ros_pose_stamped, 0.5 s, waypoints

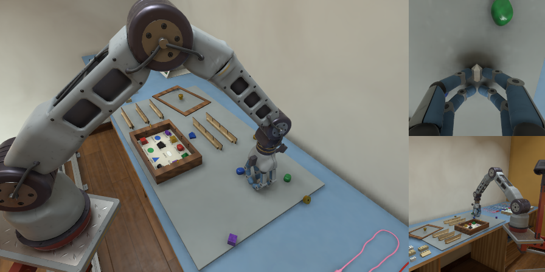R 582 -540 787, -2 2 -100, -77 -64 0, 16, tips 18 -15 147, 18 17 147, -18 10 145, -18 -9 145. Base. Camera 53 -458 1402, 76 15 -63, 19 -98 0
pose: {position: {x: 0.5818, y: -0.5402, z: 0.7865}, orientation: {x: -0.905, y: 0.426, z: 0.013, w: 0.006}}
gripper: {position: 0.0163}
thumb: {thumb_x: 0.0184, thumb_y: -0.0154, thumb_z: 0.1468}
index: {index_x: 0.0184, index_y: 0.0169, index_z: 0.1467}
middle: {middle_x: -0.0184, middle_y: 0.0096, middle_z: 0.1451}
ring: {ring_x: -0.0184, ring_y: -0.0094, ring_z: 0.1450}
base: {forward: 0.0000, left: 0.0000, turn_left: 0.000}

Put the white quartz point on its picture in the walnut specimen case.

pose: {position: {x: 0.5874, y: -0.5092, z: 0.8372}, orientation: {x: -0.935, y: 0.355, z: 0.015, w: 0.010}}
gripper: {position: 0.0018}
thumb: {thumb_x: 0.0184, thumb_y: -0.0116, thumb_z: 0.1457}
index: {index_x: 0.0184, index_y: 0.0116, index_z: 0.1456}
middle: {middle_x: -0.0184, middle_y: 0.0094, middle_z: 0.1451}
ring: {ring_x: -0.0184, ring_y: -0.0104, ring_z: 0.1450}
base: {forward: -0.0002, left: 0.0001, turn_left: 0.000}
